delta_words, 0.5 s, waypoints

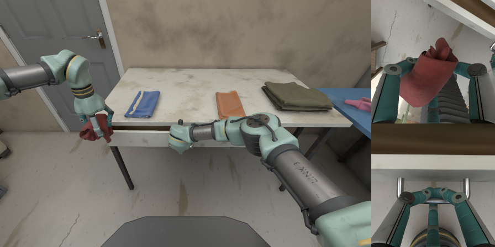R -23 608 542, 0 84 54, 87 27 -42, 0, tips 0 -5 146, 4 4 145, -6 4 145. L -325 408 451, 0 100 0, 59 0 80, 43, tips 0 30 147, 24 -14 147, -26 -15 147. Base. Head 0 40. Camera 1296, 0 65 76, 100 0 0

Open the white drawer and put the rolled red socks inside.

R right 1 up 2 near 205 tipaway 0 open 35t500526480i472482472m530483473 L up 1 close 1t500500500i499500499m501500500 B500500500 E501500
